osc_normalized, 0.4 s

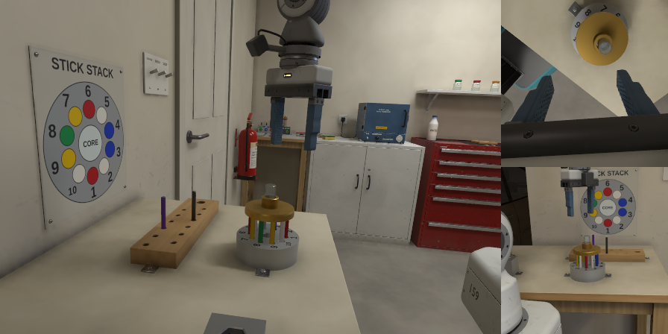R 464 -90 226, 0 1 -100, 81 -58 0, 70. Camera 398 442 283, 25 -95 -20, -96 -26 5

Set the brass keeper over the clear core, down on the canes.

done
